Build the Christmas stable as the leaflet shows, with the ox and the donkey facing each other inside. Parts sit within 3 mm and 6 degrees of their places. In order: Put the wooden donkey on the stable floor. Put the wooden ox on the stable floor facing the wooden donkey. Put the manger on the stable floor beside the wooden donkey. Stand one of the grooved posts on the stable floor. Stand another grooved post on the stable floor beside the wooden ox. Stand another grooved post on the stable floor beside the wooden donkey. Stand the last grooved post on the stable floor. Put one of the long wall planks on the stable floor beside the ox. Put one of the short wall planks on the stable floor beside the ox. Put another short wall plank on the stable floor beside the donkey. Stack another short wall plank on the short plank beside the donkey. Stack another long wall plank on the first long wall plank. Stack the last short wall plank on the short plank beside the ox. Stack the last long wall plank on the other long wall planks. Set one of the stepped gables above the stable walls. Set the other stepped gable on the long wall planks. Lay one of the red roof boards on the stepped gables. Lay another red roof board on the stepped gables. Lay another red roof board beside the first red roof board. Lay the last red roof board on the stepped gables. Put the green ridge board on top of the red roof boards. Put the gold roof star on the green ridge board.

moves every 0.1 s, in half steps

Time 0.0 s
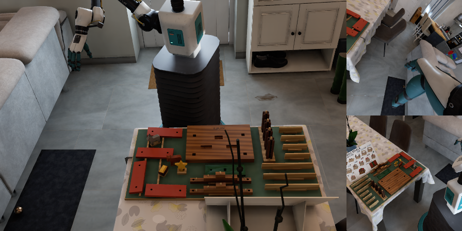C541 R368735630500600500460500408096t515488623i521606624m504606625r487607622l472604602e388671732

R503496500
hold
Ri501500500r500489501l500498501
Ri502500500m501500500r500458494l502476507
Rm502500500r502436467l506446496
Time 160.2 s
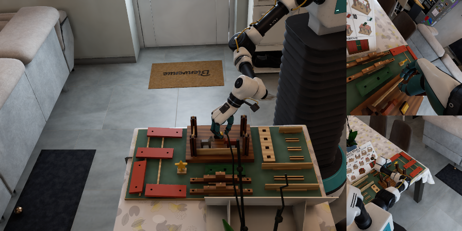C541 R530762516500600501410500457014t515532624i524562625m507561625r490540566l479539560e561717608

R617512425499442499500
R617514425499442499500
R615514426499444499500
R615514426499444501500
R613516427499444501500t500496500i500503500m500503500
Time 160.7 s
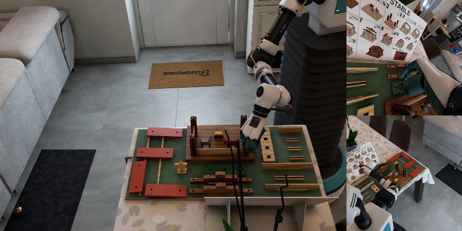C541 R559766497500600501441500419014t515532624i524562625m507561625r490540566l479539560e581730596

R614522428499444499500
R609532431499446499500
R604546435499448499500
R588562445500456500500
R570576458499466499500
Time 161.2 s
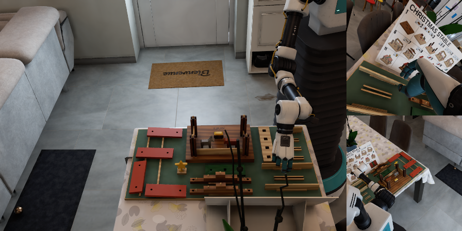C541 R585777479500600501483501401021t515529624i524565625m507564625r490540566l479539560e601732582

R544574475497480500500
R522560490497490500500
R506540500
R500520503
hold
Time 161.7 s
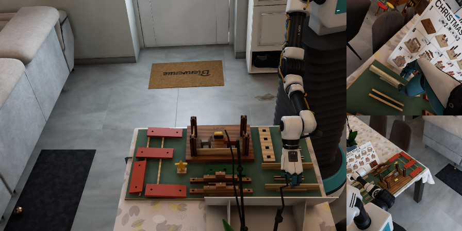C541 R591790475500600500493500400021t515529624i524565625m507564625r490540566l479539560e608730577

R500496503500500500500
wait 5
R500496503
hold
R500496503
R500496503
hold
hold
R503512503
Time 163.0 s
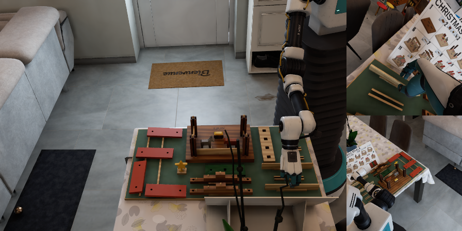C541 R591791475500600500493500400021t515529624i524565625m507564625r490540566l479539560e607730577

R504530501
R504538501
R501534501
R502522504
hold
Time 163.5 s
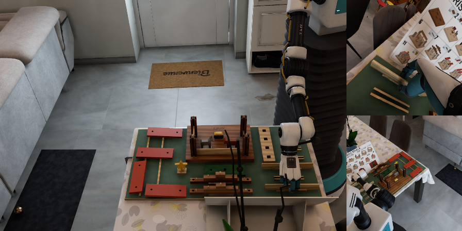C541 R591799475500600500493500400021t515529624i524565625m507564625r490540566l479539560e610727574

hold
Rt500505500i500497500m500495500
hold
Rt500505500i500496500m500495500
Rt500504500i500496500m500495500
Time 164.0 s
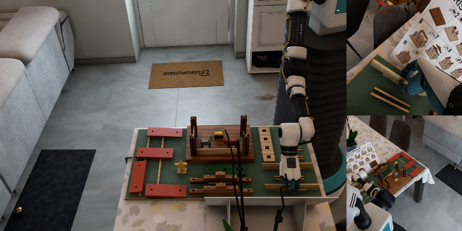C541 R591799475500600500493500400013t515533624i524562625m507560625r490540566l479539560e610727574

Rt500504500i500496500m500495500
Rt500504500i500496500m500495500
Rt500504500i500496500m500495500
Rt499500500i500496500m500499500
Ri500496500
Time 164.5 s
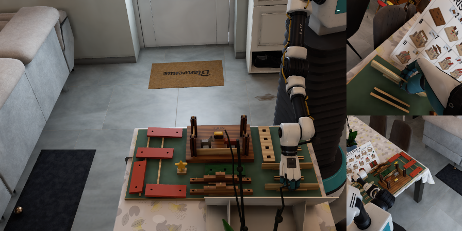C541 R591799475500600500493500400004t515536625i524556625m507555626r490540566l479539560e610727574

Ri500496500
Rt500503499i499500500m499498499
Rt501508498i499499499m499496499r500500499l500500499
Rt501512496i499497498m499494497r500500497l500500497
Rt501513496i499495498m500494497l501500497
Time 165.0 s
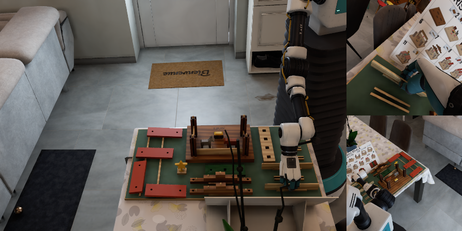C541 R591799475500600500493500400003t515537624i523555625m506554626r490540565l479539559e610727574

Rr500500497
R501494501r500500497l501501498
R501492501l501500498
R501480501m499493497r500500497l500500498
R502470504r500500497l500500498
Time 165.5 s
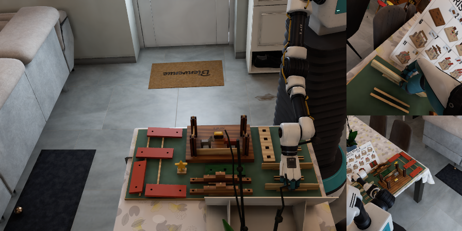C541 R591798475500600500493500400002t515538624i524555625m507554625r490540561l479540555e610728574

R502466504
R503470503r500501497l500501498
R501480501
hold
Rt501511497r499501499l500501499
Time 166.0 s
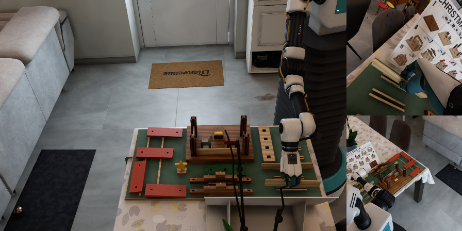C541 R591793475500600500493500400002t515538624i524555625m506554625r491541557l479541552e608729576

hold
hold
R502476507r500502499l500501499
R499458513500502500500
R495448523499506501500
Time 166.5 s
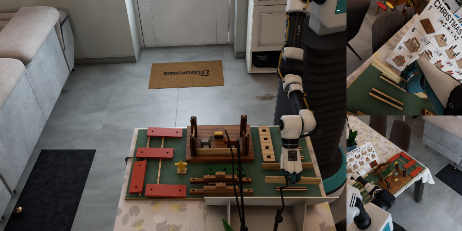C541 R591790476500600500493500400002t515538625i524555625m506554626r490543556l478542551e607730578

R495454533501508501500
R496464531501506501500
R496472526500506500500
R498484517
hold
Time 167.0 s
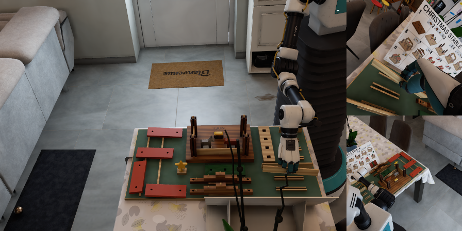C541 R589782482499600500487500401002t515538625i524555625m506554626r490543556l478542551e603735586

hold
hold
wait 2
B499499501
Rt500510496 B497496503
B494492506
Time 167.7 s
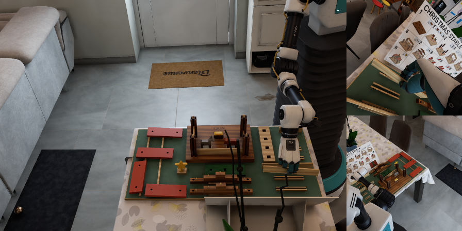C541 R590782482500600500488500401002t515538624i524555625m506554626r490543556l478542551e602735586

B492489508
B490486510
B488483513
B485480515
B483477517
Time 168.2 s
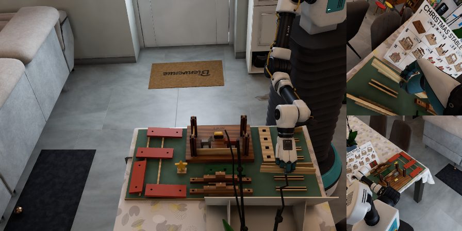C541 R587782483500600500492500400002t515537624i524555625m506554625r490543556l478542551e595735587

B482475518
B481473520
B479470522
B477468523
B476466525
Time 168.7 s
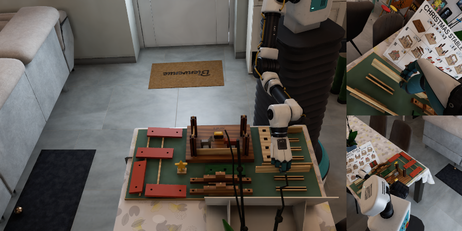C541 R582782485500600500500500400002t515537624i524555625m506554625r490543556l478542551e583735589

B475464526
B474464527
B473463528
B473462528
B473460528
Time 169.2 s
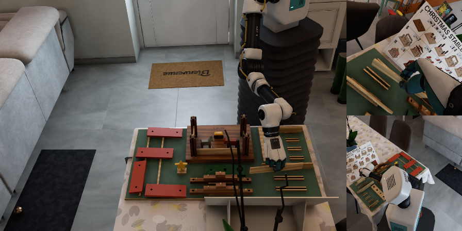C541 R577782486500600500510500400002t515537624i524555625m506554625r490543556l478542551e566735590

B473460529
B472460529
B472461529
B473462528
B473462528
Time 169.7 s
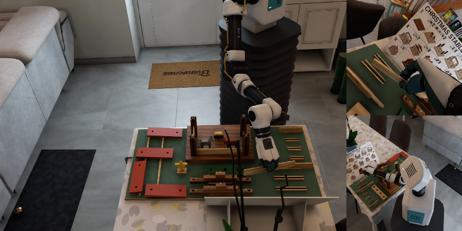C541 R569782487500600500521500402002t515537624i524555625m506554625r490543556l478542551e549735589

Rt499510497 B475464526
B475465526
B476466525
B477468524
B479470522
